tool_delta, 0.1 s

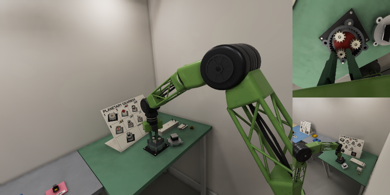R -7 488 754, -1 100 0, 95 1 32, 25. Camera 548, -3 26 97, 99 11 0

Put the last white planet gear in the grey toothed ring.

R501500500500500500510
